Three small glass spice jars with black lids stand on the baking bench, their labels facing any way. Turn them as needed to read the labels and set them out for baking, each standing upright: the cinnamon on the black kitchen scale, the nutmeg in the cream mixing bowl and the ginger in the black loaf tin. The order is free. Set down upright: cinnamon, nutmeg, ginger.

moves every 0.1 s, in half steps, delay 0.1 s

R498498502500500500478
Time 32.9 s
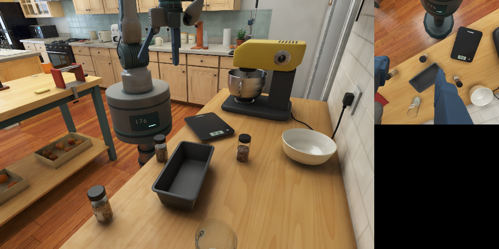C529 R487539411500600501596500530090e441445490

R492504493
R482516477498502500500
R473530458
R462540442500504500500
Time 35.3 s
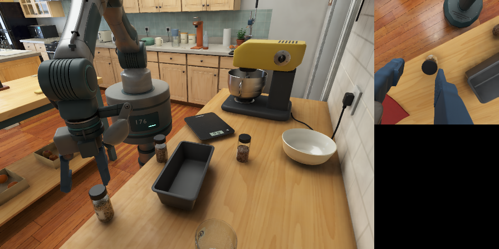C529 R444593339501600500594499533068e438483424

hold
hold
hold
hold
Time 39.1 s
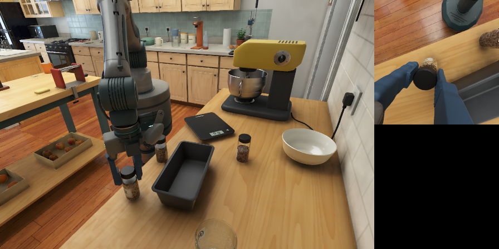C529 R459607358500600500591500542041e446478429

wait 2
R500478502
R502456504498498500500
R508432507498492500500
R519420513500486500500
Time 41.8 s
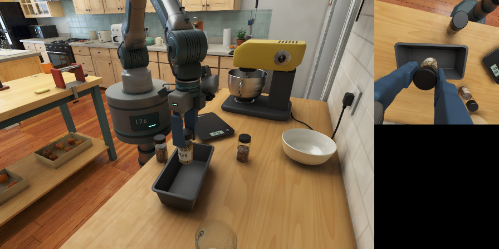C529 R498585373500600500556500583041e462468445

hold
R498516504
R500536504
R500552502
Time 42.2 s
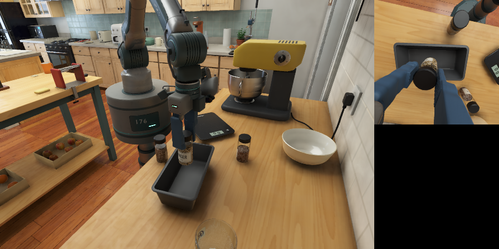C529 R498587373500600500556500583041e462468445

R500556502
R498556502
R500548502
R498540502
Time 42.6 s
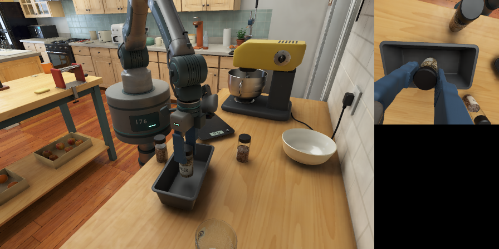C529 R498600373500600501555500583041e465474440

R498530502
R498522502
R498514502
R498512502
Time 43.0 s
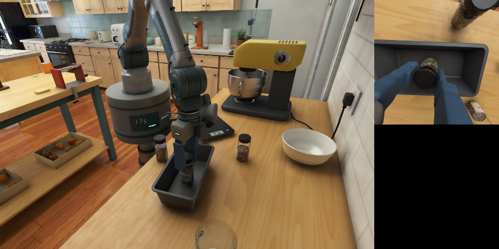C529 R498606373500600500556500583041e466477437

R498512502
hold
hold
R498512502500498500517
hold
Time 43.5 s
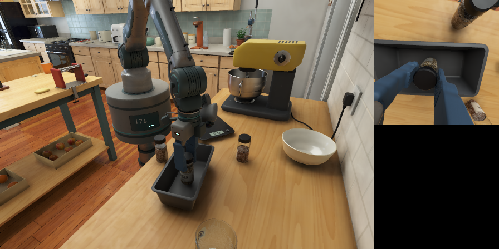C529 R498606373500600500555500583041e466477437

R498512504500500500500
hold
R498500502
hold
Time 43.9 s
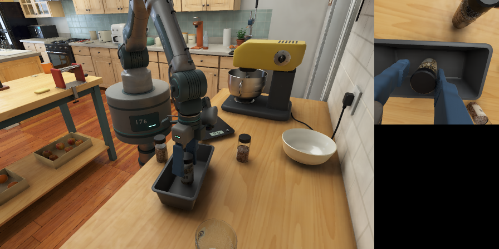C529 R498608373500600500555500583058e467478436

R498486504
R500470506
R503450508
R502428506498502500500
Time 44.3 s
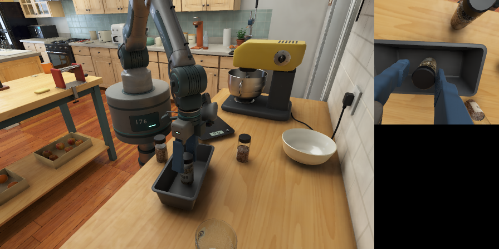C529 R499604373500600500555500583058e466476438

R497424508496512498510
R489434513494524496500
R481450521492532497500
R474466532490534497500
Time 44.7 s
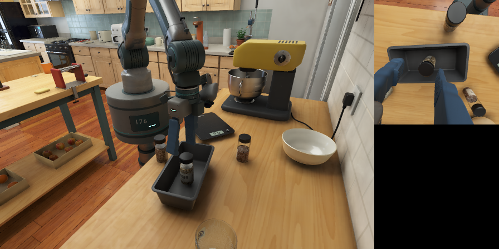C529 R498590375501600496565502576068e462468445

R471478540490534497500
R467488542490534495500
R465496542490534495500
R465500542492534495500
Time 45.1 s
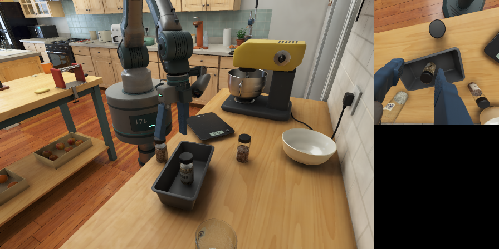C529 R491586383503599487582505556068e457460456

R467504542492534493500
R467506542492534493500
R467508542492534493500
R468508538492532493500
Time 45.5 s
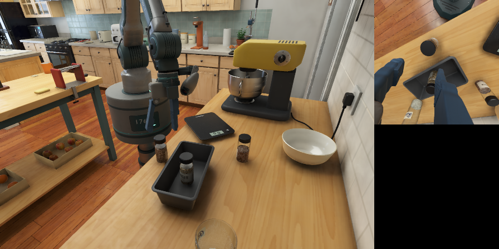C529 R484587392504598480594503533068e453454464

R474512532494526494500
R479516523496518496500
R487514515496510498500
R494508506
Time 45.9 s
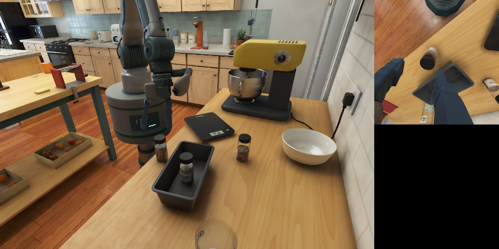C529 R479590398504597475599500516068e450452468

R498502504500500500500
hold
hold
R500518500
